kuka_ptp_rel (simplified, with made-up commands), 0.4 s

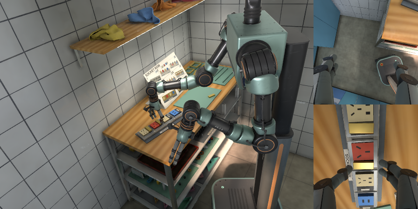R joints 28 -6 60 -5 -88 47, 561 -182 69, 0 0 -100, 72 -69 0, 61, tips 0 -40 146, 12 38 147, -12 38 146. L joints -12 5 135 5 -105 72, 384 249 216, 29 0 -96, -35 -93 -11, 126, tips 0 75 145, 12 -74 147, -12 -74 147. Torso joints 885. Base. Camera 280 1014 1011, 18 -81 -56, -98 -12 -15

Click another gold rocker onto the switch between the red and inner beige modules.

R: PTP_REL {A1 5.00, A2 2.51, A3 -7.95, A4 2.33, A5 3.05, A6 -0.91}
R: GRIP(62.0)
L: PTP_REL {A1 -0.11, A2 0.27, A3 0.10, A4 0.26, A5 0.06, A6 0.22}
